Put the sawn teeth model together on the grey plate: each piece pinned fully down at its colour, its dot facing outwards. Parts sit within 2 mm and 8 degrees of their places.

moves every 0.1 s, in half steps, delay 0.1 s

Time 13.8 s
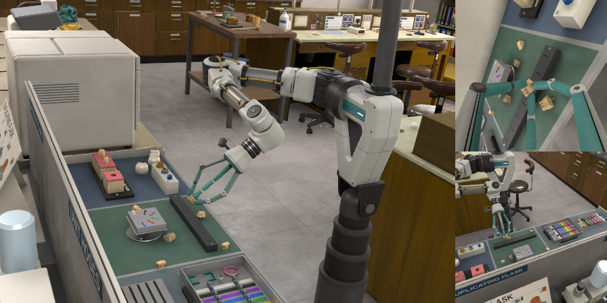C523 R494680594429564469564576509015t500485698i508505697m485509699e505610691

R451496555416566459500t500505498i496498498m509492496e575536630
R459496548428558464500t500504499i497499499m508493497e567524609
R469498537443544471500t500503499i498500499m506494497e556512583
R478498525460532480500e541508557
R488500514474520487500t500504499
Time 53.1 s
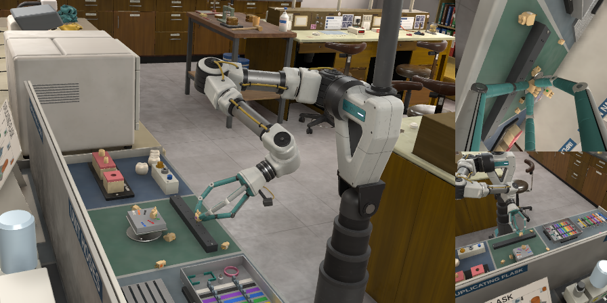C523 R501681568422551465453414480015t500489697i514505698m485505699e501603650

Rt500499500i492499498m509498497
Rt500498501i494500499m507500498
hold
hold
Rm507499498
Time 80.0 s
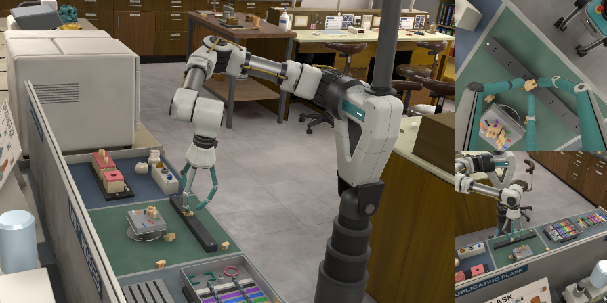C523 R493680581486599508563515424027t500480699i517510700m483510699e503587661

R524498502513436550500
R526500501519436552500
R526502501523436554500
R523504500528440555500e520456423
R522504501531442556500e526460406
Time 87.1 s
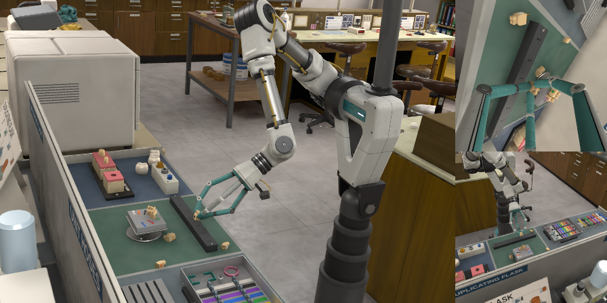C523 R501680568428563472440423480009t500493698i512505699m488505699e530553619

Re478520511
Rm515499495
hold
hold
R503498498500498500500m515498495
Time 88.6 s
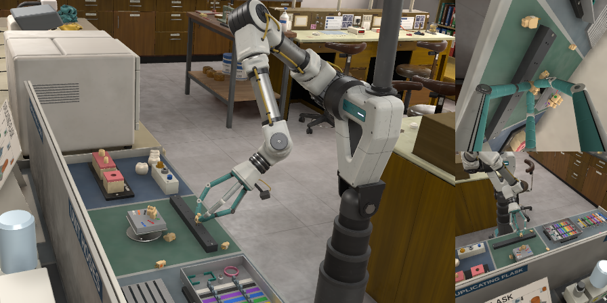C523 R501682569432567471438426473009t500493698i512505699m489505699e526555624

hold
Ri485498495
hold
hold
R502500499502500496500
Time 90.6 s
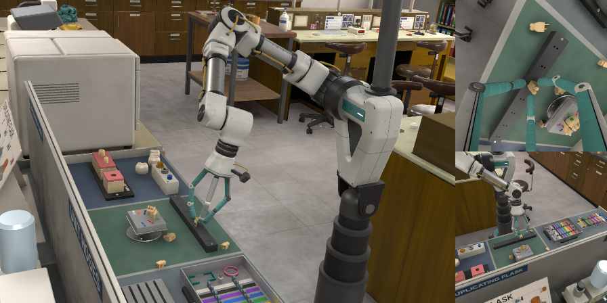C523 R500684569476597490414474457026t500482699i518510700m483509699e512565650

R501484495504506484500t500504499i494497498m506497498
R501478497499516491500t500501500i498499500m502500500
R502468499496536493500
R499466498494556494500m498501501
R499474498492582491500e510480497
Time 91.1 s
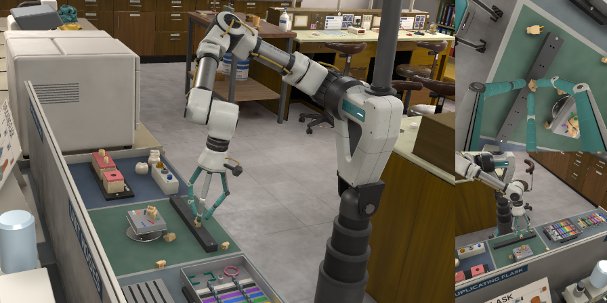C523 R501680568486599493407484467023t500482699i515509699m485509699e510569653

R498486497491600489500e506488494
R499494498490614487500e497506499
R496496498488620488500
R496498498490624487500
R496498498490626487500e492516502
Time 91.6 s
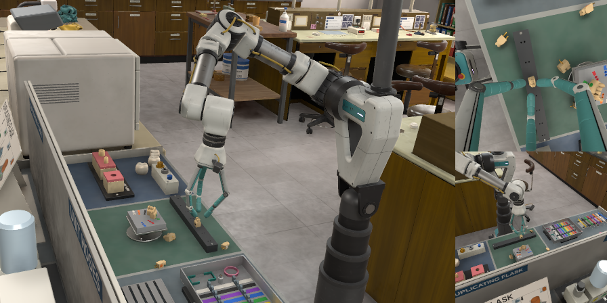C523 R500678568490599495407492536023t500482699i516509700m484509699e510567652

R498498497493628488500
R499498498494628490500
R497498499497628490500e492518498
R497498499497628490500
R496498498497626490500
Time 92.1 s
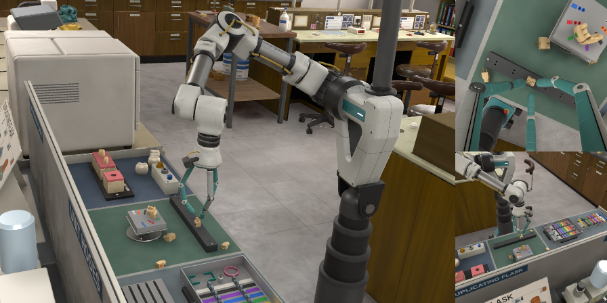C523 R499678568495600498469500595023t500482699i516509700m484509699e510568651

R496498498499622491500e494516497
R499498498500608493500
R501498497501592495500
R499498498502568496500
R501498497501546497500
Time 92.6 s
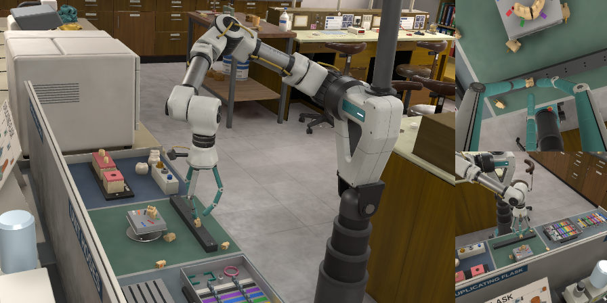C523 R499678568499600499543501590023t500482699i516509700m484509699e509570650

R502498499502526499500
hold
hold
hold
hold
R503498498500494500500
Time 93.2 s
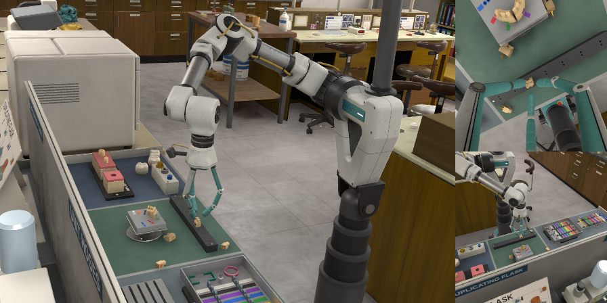C523 R499678568500600500556500583023t500482699i516509700m484509699e509570649

R503498498500484500500
R502498496498468501500
R502498496498452501500
R504498495498432501500
R506498494501416502500
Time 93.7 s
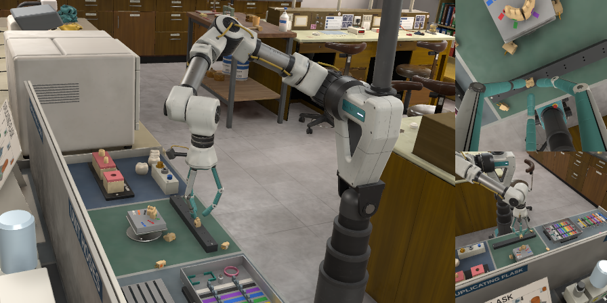C523 R499678568500600500544500590023t500482699i516509700m484509699e509571650

R505496492501406502500e492518502
R505498492501402502500
R505498492501410502500
R504498495501422502500
R504498495501444502500
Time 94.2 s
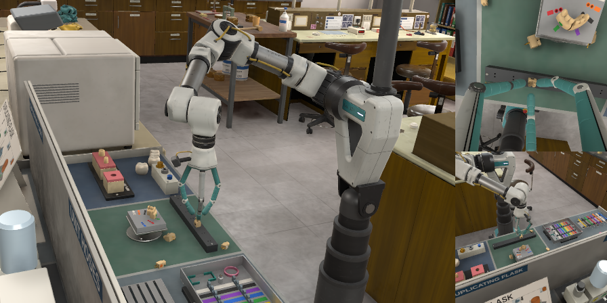C523 R499678567499600500485500599023t500482699i516509700m484509699e507575650

R503498498500462500500
R503498498500478500500
hold
hold
hold
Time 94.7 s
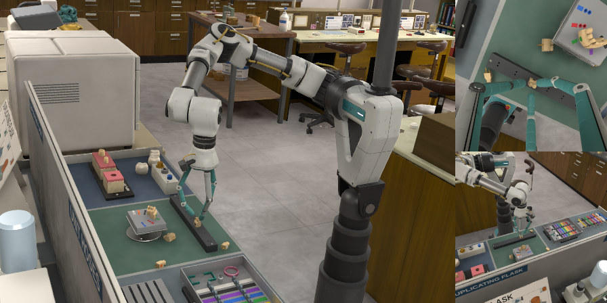C523 R499678567499600500458500591023t500482699i516509700m484509699e507576651

hold
R503502498
R503510498
R503522498498500501500
R502530499
R502530499
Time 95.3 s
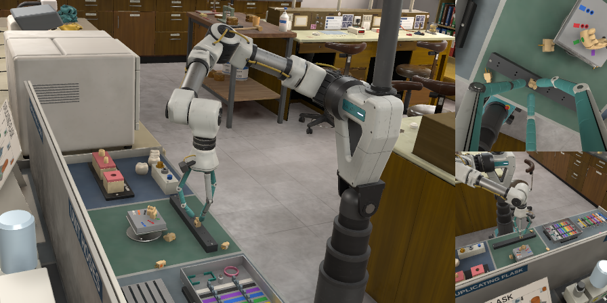C523 R499679566499600500458500591023t500482699i516509700m484509699e506577651

R503524501
hold
R503506498
hold
Rt500502500i497499500m502499500
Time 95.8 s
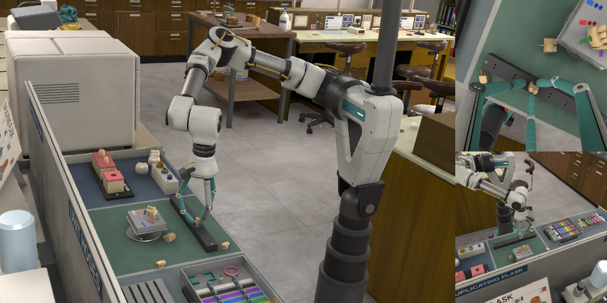C523 R499684566499600499458500591023t500482699i516509700m484509699e506580650

Rt500505500i496498500m504498500
Ri496498500
R503498501t500505500i496497500m504498500
Rt500505500i496497500m504498500
Ri499500500m500501500
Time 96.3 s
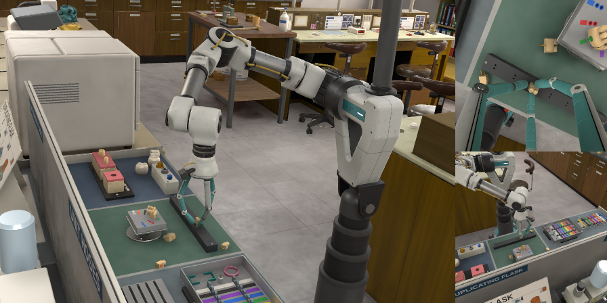C523 R499684566499600499458500591014t500487699i512507700m488507699e506580650

Rt500505500m499501500
Rt500502499i494498498m505498498
Rt500505498i488493496m512493496
Rt500509496i482489493m517491494
Rt500511496
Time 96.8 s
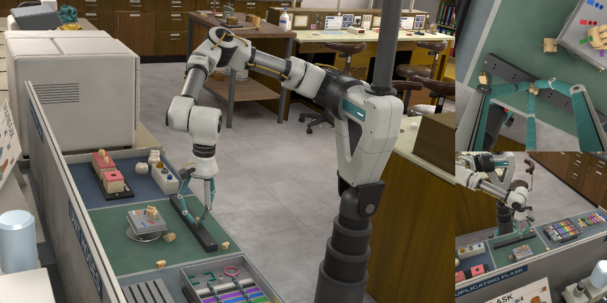C523 R499684566499600499458500591011t500491699i511506700m488507699e505580650

R503500498i483491493
Rt500510496m516494494
hold
R502500499i483493493
hold
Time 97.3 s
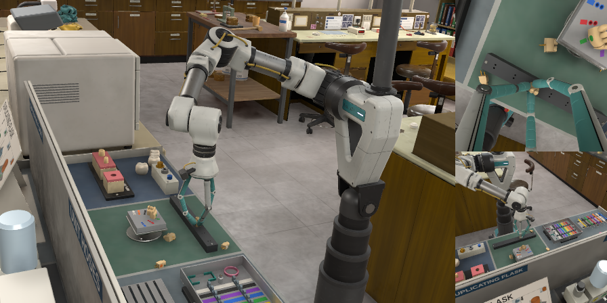C523 R499684566499600499458500591007t500493698i510503699m490506699e505580650

hold
R502490499
R502476499i482495494
R502450499
R502426499e512464512
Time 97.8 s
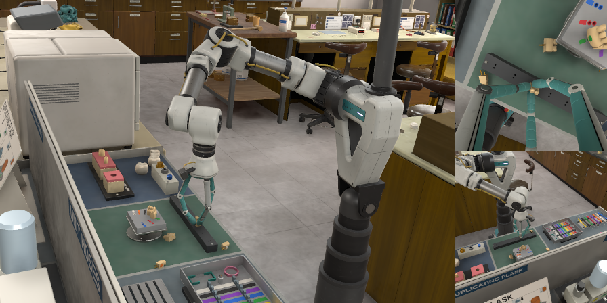C523 R499684566499600499458500591006t500494698i510503699m490506699e506579650

R499408498500506500500
R490406499500518500500t500507497i482494493m517492493
R476420498499538498500
R461442500501560497500
R444468500501584497500
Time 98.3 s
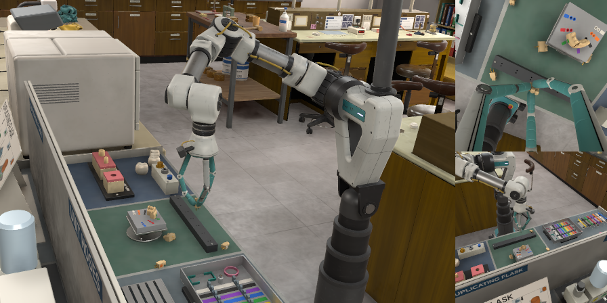C523 R498668566499600499466501594007t500494698i510503699m490506699e508572653

R430484500501604495500i481495493e504494484
R420494498502618496500e501502478
R414496500502624496500e499508475
R414498500502628496500e493524476
R412498501503628498500e490534476
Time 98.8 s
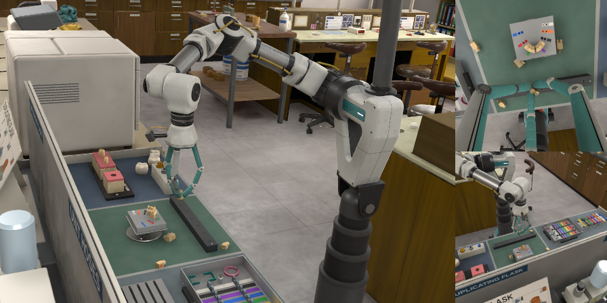C523 R484664567502600500533500594007t500494698i510504699m490506699e509570650

R412498501503628498500t500507498i481496493e488540472
R417498501505624497500e486550469
R427504499505612497500
R439516499503594498500
R456534500504570500500
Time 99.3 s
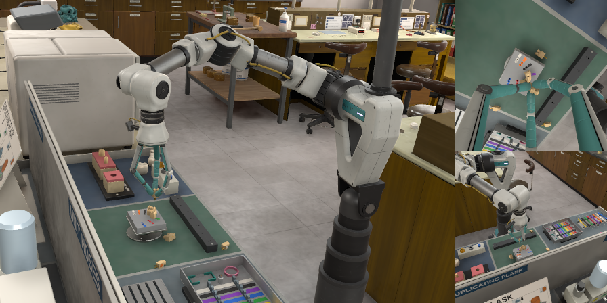C523 R467664567505600500593496536007t500494698i510504699m489506699e507578644

R470548501503548501500
R486548499
R495538499e489542497
R499522498
hold
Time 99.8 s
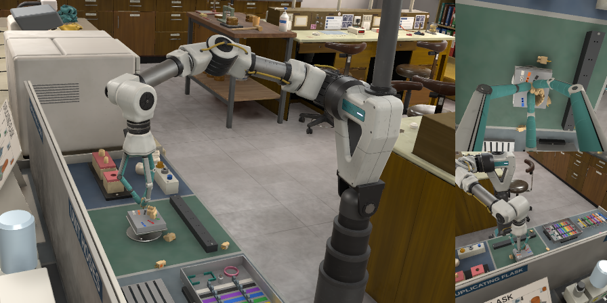C523 R460672567505600500600495504007t500494698i510504699m489506699e506585641

Rt500506498i481496493m518493493
hold
hold
R504498500499500498500
hold
R502498499499498494500
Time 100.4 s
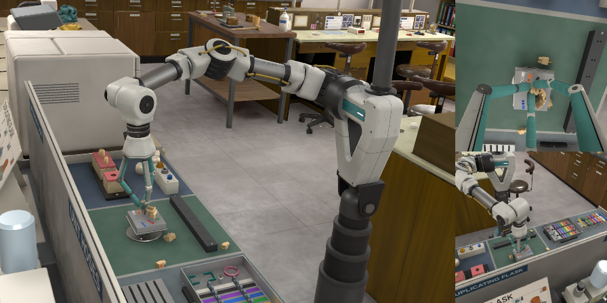C523 R460674567505600500600495503007t500494698i510504699m489506699e505587641

R500498500499496491500
R500500500499492487500
R500500500500492484500
R502500499498490485500
R501498497499492487500
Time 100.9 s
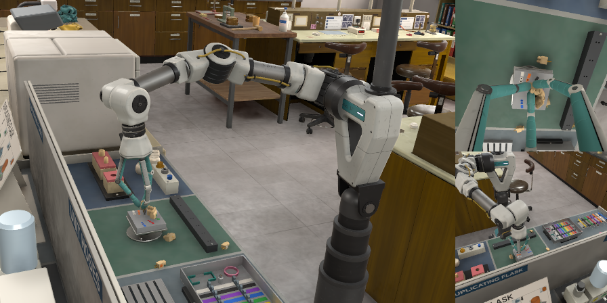C523 R460674567511599499599489505007t500494698i510504699m489506699e505590639

R502498499498494489500
Rt500505499i481497493m519494493
R502500499
R504504500
R504508500
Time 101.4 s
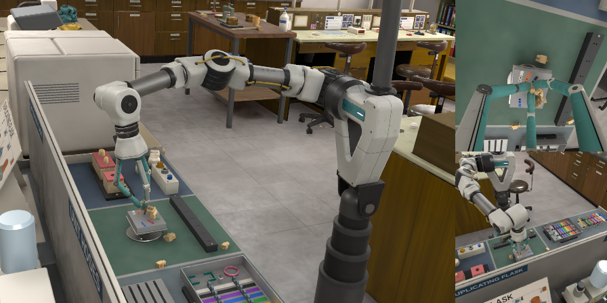C523 R460674567519598499598481510007t500494699i510504699m490506699e505594636

R504512500
R504512500
R504512500
hold
hold
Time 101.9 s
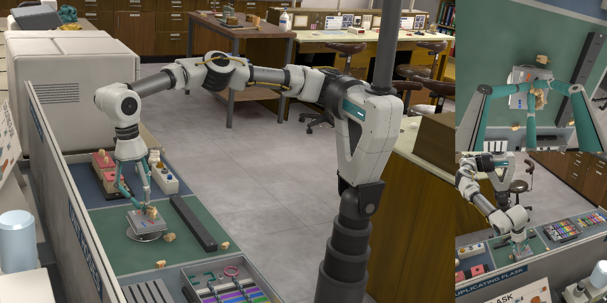C523 R460675567519598499598481510007t500494699i510504699m489506699e505595636

hold
R505510501499498503500t501511495i472493488m527490488
R507512500499498505500t501515493i468491486m531488485
R508516502497500511500m532487485
R509520504496500514500i470492487m531488485
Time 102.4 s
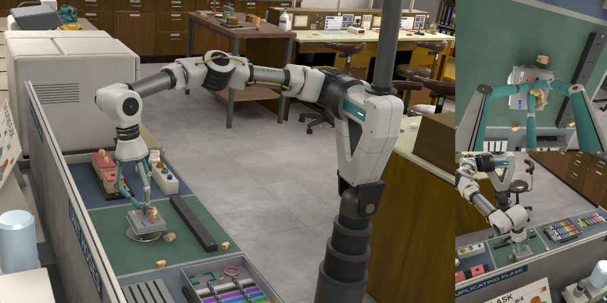C523 R460676567517598498598483511005t500495697i509504698m489506699e504595637

R509522504496500514500t501513495
R509520504t501512495
R506516503499500505500
R505510501
R505506501
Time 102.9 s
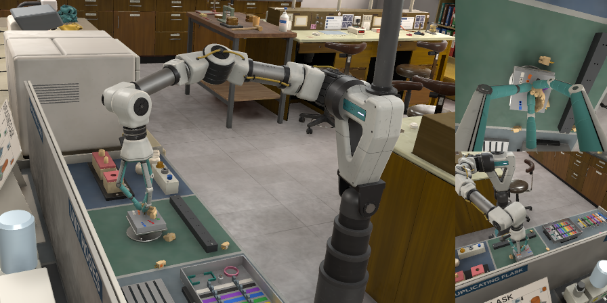C523 R460677567510599496599490511005t500496697i509504698m489506698e504591643

R504502500t500508497i477493491m524491490
R504500500t500503499i492498497m508497497
R504498500t500499500i500501500m499500500
Rt500499500i501501500m499501500
R504496500t500498500i501501500m499501500
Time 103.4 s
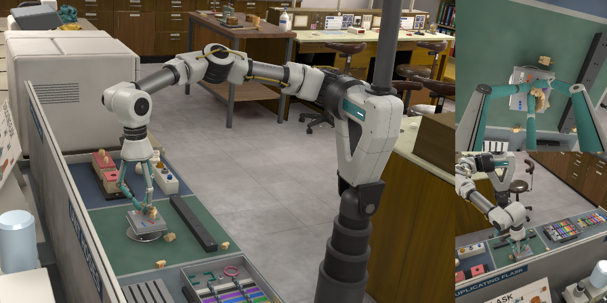C523 R460677567510599496599490511008t500494697i511504699m487507699e504591643

R504492500502500503500t500498500i501501500m499501500
R506484499503500505500t500497500i502502500m498501500
R506472499504500511500t500498500m498501500
R508464498506500515500t500498503i498500501m501500501
R506466499505500516500i497499501m503499501
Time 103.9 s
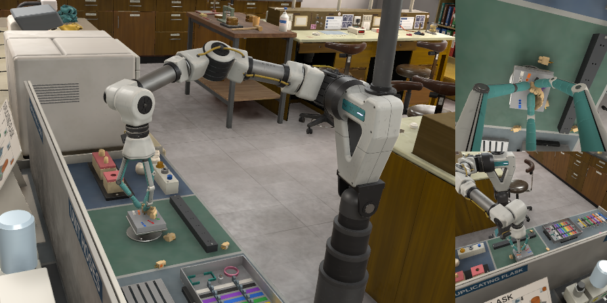C523 R460674567507600497599494511015t500491697i513506699m485508699e504589643

R509472499504500511500t500501502i496499501
R510484501t500506500i495498500m504497500
R511492503502500503500t500506500i495497500m505497500
R511498503t500506500i495497500m505497500
R510500501i495497500m505498500
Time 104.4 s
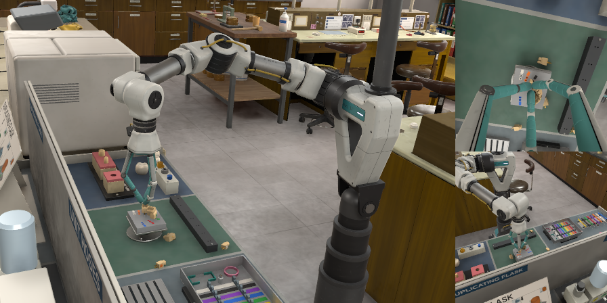C523 R461670568500600500599500511003t500495700i507504700m491505700e505583644

Rt500502499m505497500
R504502500i496497499m505497500
R503506498t500505498i494496497m504497498
R504512500t500507498i492495497m506497497
R504518500i492495497
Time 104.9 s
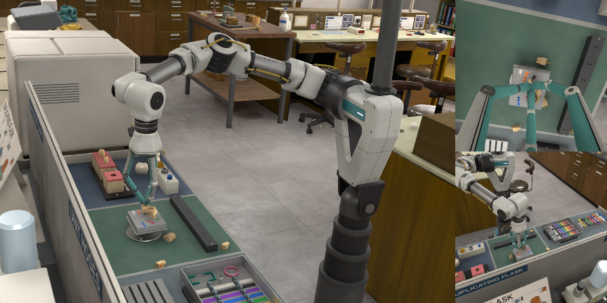C523 R462671568500600500599500511000t500495700i505503701m494503700e505583645

R504526500t500514495i483490492m515492493
R505532501t500521490i474484485m524486487
R504536502t500523489i471482483m527484485
R505536504t500522490
R503534505
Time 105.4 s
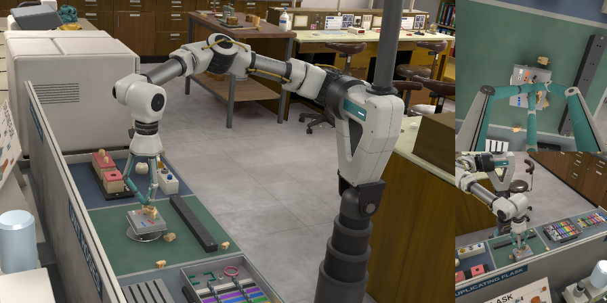C523 R462672567499600499599501510000t500498698i503504700m496504698e505584645

Rt500517494i476484487m521486490
Rt500512496i483488491m514490494
Rt500506499i490492495m508494497
Rt500508499i489491495m509493497
Rt500509498i487490494m511492496
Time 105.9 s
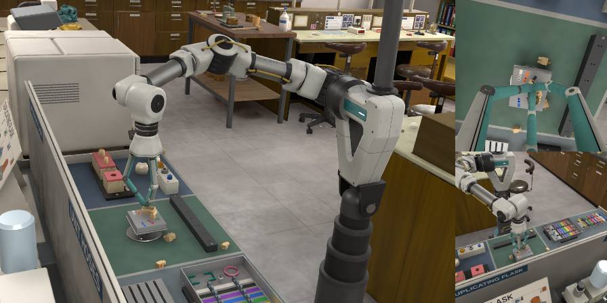C523 R462673567499600499599501510000t500498698i504505700m495504698e505585645

Rt500510497i485489493m512491495
R504524502t500511496i484488492m514490494
R504518500t500512496i482487491m515490494
R504508500t500513495i481487490m516489493
R506496499t500514495i480486490m518488493
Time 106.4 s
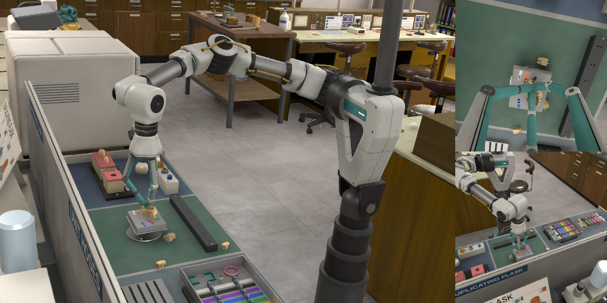C523 R462673568500600499599501510000t500498698i504505700m495504698e505585645

R509484495502504499500t500516494i479485489m519488492
R514472489500512500500t500517494i477485488m520487491
R526468480500526500500t500518492i476484487m522486489
R537474471500544500500t500519492i475483486m523486488e510476482
R542488468500550500500t500520491i474482485m524485487
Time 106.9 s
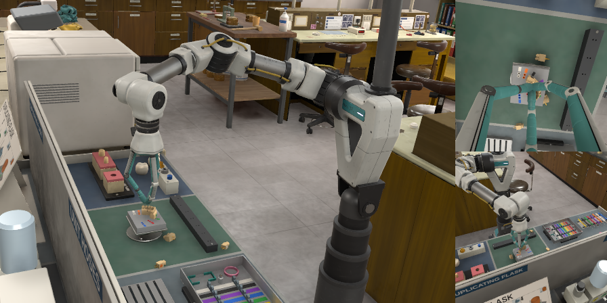C523 R464670566500600500600500502000t500498699i504504700m495504699e505583644

R536494470500546500500t500521490i472482484m525484486
R527500479500532500500t500522490i471481483m527483485
R516506488t500523490i470480483m528483485
R509510495t500520491i473482485m525484487
R503510498t500511495i484488491m514491493
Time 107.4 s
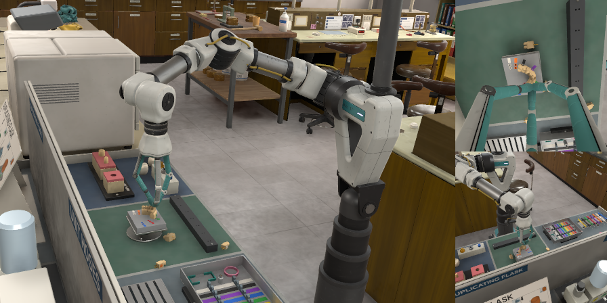C523 R469670562500600500597500478000t500498698i503505700m496504699e507579641

R503510498t500503499i494495497m503497498
R502512499t500502499i495496497m503498499
R503516498
R504524500
R506530499
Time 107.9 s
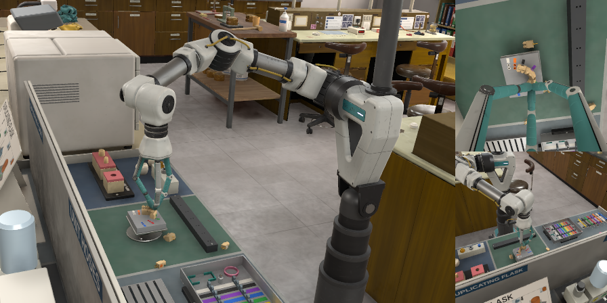C523 R469671561500600499597500477000t500496699i504504699m494504699e507580641

R506534499i495497499
R508536498t500504499
R508536498
R508534498t500511496i488495497m513495496
Rt500522491i477489491m523489490
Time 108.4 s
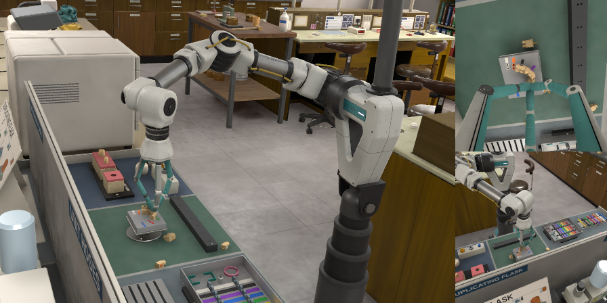C523 R469673561499600499597500477000t500494699i504501697m493501698e507581641

R506530499t500520492i479490492m521491491
Rt500520492i478486489m521490492
Rt500522492i477485488m522489491
Rt500522491i475484487m523488490
Rt500523491m524488490
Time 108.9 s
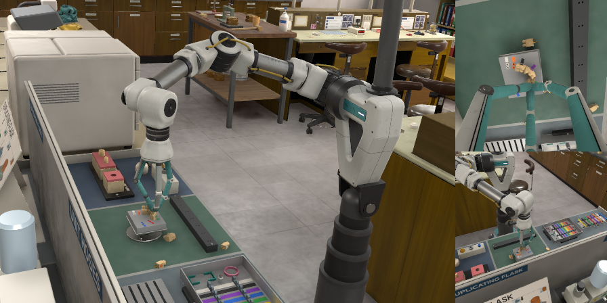C523 R469673561499600498597501477000t500496698i503503699m495501697e507581641

R508530502t500520493i479486490m519490493
R508532502t500514496i486490494m513494497
R508534502t500510498i491493496m507497499
R510536501
Ri489492495m509496498
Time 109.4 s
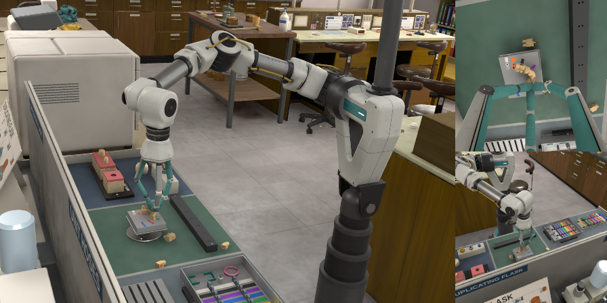C523 R469673561499600498597501477000t500496699i503504700m495501697e506581641

Rt500512497i487491495m511495498
Rt500513496i486490493m512495497
Rt500514496i485489493m513494497
Rt500515495i483489492m515493496
Rt500516495i482488491m516492495
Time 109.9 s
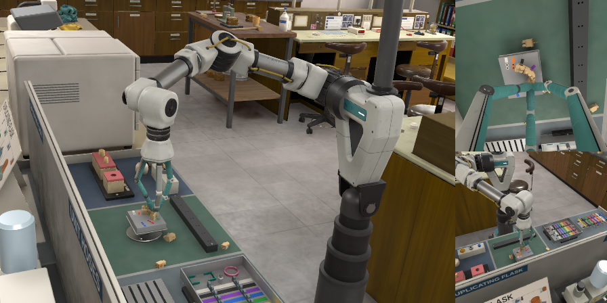C523 R470673561499600498597501477000t500496699i503504700m495501697e506581641

R504534500t500517494i481487490m517491494
R498528501t500519493i480486489m518491493
R497518502t500516495i483488492m515493496
R497502502i482488491m516492495
R500488500502496499500t500513495i485489492m514493496
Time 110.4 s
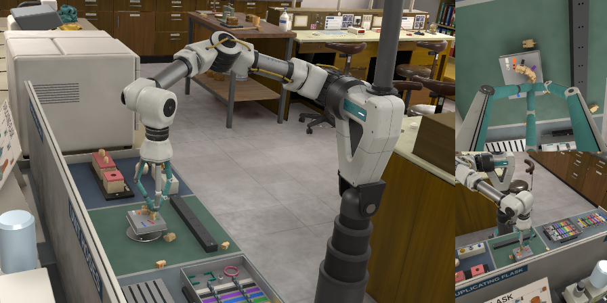C523 R469673561499600499597500477000t500497699i503504700m495502697e506582641

R502474496501488502500t500502498i496495496m504498499
R507468491498474504500t500489500i508502499m493504501
R512472486493456509500t500485501i513505500m490507502
R518484480492436514500t500488501
R519494473489416521500
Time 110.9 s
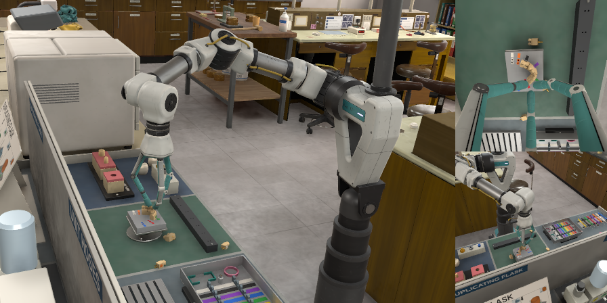C523 R469669560497600497600502493017t500485700i512507699m488507699e507580642

R521498464490400527500m498501500e497496523
R523498461491390531500e497496523
R525498460495386535500e499494522
R525500460497384539500e497500518
R525500460501384541500e499498517
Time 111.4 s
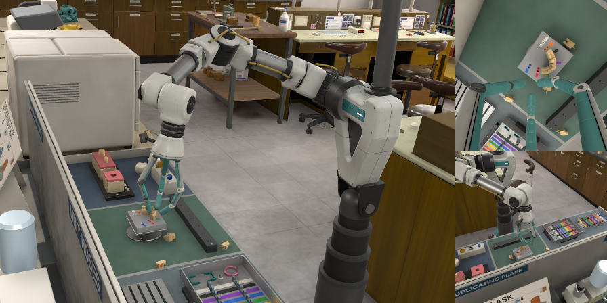C523 R472669552484598485579522558024t500482700i516510700m484509700e507578647

R525502460503386545500e496504514
R525500460508388549500e499500510
R525502460510390552500e499500503
R524500458514392555500e502494496
R524500458516394558500
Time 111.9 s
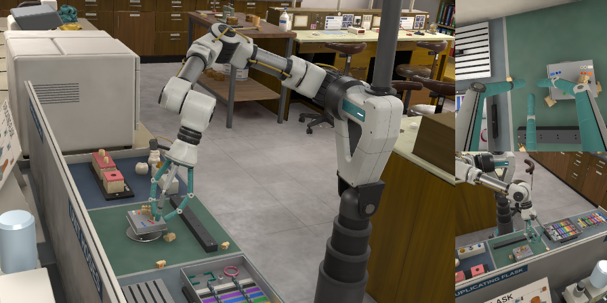C523 R475669543471591471507532594024t500482700i516510700m484509700e507577649

R524500458521396562500
R525502460523400566500
R525502460525402566500
R525504460528406567500e517472466
R521508462529416564500e518476459
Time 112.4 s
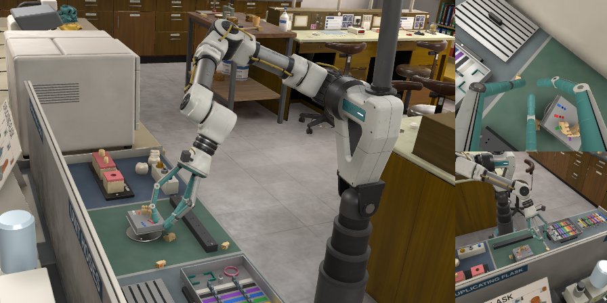C523 R479669535458581458434505575024t500482700i516510700m484509700e508573646

R519520465526428559500e517482455
R517542474521446548500
R512566481516462535500
R507572489509476523500
R506566494
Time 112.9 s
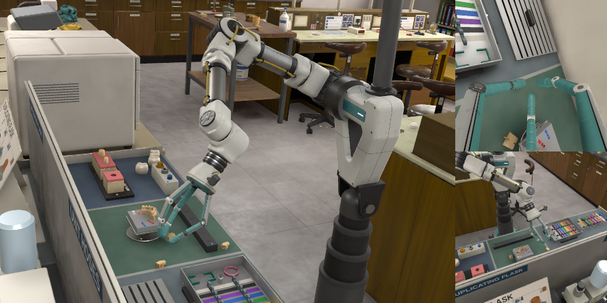C523 R481675528451572450414468539024t500482700i516510700m484509700e511571638

R505546497
hold
hold
hold
hold
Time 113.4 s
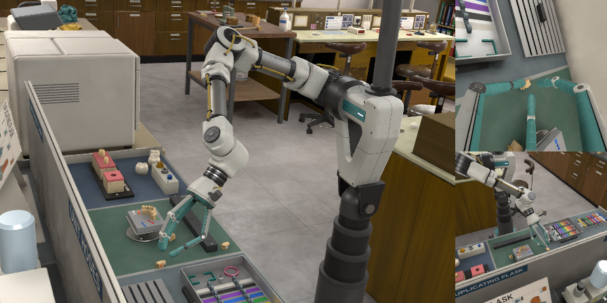C523 R482683528451570449413465536024t500482700i516510700m484509700e510576635

R501504497
R500510496503502501500
R496518493
R492522491
R490526487
R487526487
